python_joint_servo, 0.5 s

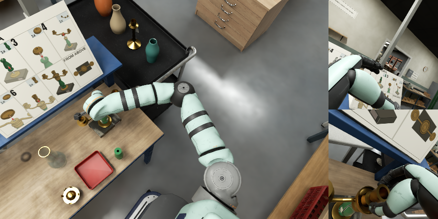R joints 77 53 -72 90 87 -108 131, 574 -236 1080, 0 2 -100, 75 -66 -1, 32, tips 13 17 104, 20 62 105, 5 62 105. L joints 35 68 8 111 132 -48 65, 432 229 1434, -3 -100 -6, -96 4 -27, 81, tips 13 10 103, 18 -89 104, 3 -89 105. Torso joints 354. Base. Camera 188 -22 1952, 17 -39 -91, -80 -59 11
right.servo_j([1.349, 0.919, -1.248, 1.578, 1.515, -1.884, 2.288])
right.gripper.move(0.032)
right.move_thumb(0.013, 0.017, 0.104)
right.move_index(0.020, 0.062, 0.105)
right.move_middle(0.005, 0.062, 0.105)
left.servo_j([0.606, 1.194, 0.147, 1.942, 2.301, -0.831, 1.137])
left.gripper.move(0.081)
left.move_thumb(0.013, 0.010, 0.103)
left.move_index(0.018, -0.089, 0.104)
left.move_middle(0.003, -0.089, 0.105)
torso.move(0.354)
base.move(0.000, 0.000, 0.000)

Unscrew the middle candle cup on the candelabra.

right.servo_j([1.727, 0.631, -1.851, 1.100, 2.234, -2.042, 3.028])
left.servo_j([0.601, 1.193, 0.150, 1.945, 2.301, -0.830, 1.136])
torso.move(0.355)
